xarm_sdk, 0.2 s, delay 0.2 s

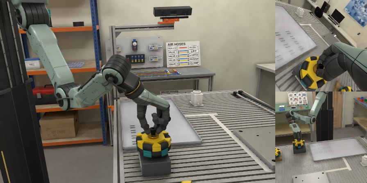R 623 -263 151, 0 1 -100, 85 53 0, 15, tips 19 39 148, 30 73 149, 8 73 149, -13 48 76. Base. Camera 687 -980 517, -15 94 -30, 99 14 -4
arm.set_servo_cartesian([622.7, -262.9, 150.7, 179.9, -0.4, 121.8])
arm.set_gripper_position(113)
arm.move_thumb(19.4, 38.5, 148.3)
arm.move_index(30.4, 72.6, 149.4)
arm.move_middle(7.7, 73.3, 149.3)
arm.move_ring(-13.3, 48.3, 76.1)
base.move(0.0, 0.0, 0.0)

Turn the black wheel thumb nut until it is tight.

arm.set_servo_cartesian([622.8, -261.9, 151.7, 180.2, -0.2, 83.4])
arm.set_gripper_position(5)
arm.move_thumb(21.4, 56.5, 143.3)
arm.move_index(29.6, 64.7, 147.4)
arm.move_middle(7.7, 66.3, 146.3)
arm.move_ring(-13.3, 49.4, 70.8)
